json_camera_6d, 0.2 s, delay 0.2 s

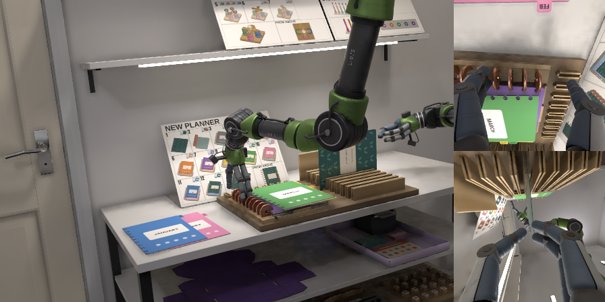R 551 -53 1735, -84 37 -39, 47 13 -87, 7, tips 0 -13 145, 12 12 147, -12 11 146. L 33 124 1577, 8 97 21, -36 -16 92, 126, tips 0 72 145, 12 -71 147, -12 -71 147. Base. Camera 1295, -8 -98 -21
{"right": {"position": [0.551, -0.053, 1.735], "rotation": [0.270, 0.920, 0.284, 0.467, 0.133, -0.874], "gripper": 0.007, "thumb": [0.000, -0.013, 0.145], "index": [0.012, 0.012, 0.147], "middle": [-0.012, 0.011, 0.146]}, "left": {"position": [0.033, 0.124, 1.577], "rotation": [-0.929, 0.152, -0.337, -0.360, -0.164, 0.918], "gripper": 0.126, "thumb": [0.000, 0.072, 0.145], "index": [0.012, -0.071, 0.147], "middle": [-0.012, -0.071, 0.147]}, "base": [0.000, 0.000, 0.000]}

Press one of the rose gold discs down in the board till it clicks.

{"right": {"position": [0.551, -0.053, 1.736], "rotation": [0.270, 0.920, 0.284, 0.467, 0.133, -0.874], "gripper": 0.008, "thumb": [0.000, -0.012, 0.145], "index": [0.012, 0.013, 0.147], "middle": [-0.012, 0.011, 0.146]}, "left": {"position": [0.039, 0.131, 1.581], "rotation": [-0.929, 0.152, -0.337, -0.360, -0.165, 0.918], "gripper": 0.126, "thumb": [0.000, 0.072, 0.145], "index": [0.012, -0.071, 0.147], "middle": [-0.012, -0.072, 0.146]}, "base": [0.000, 0.000, 0.000]}
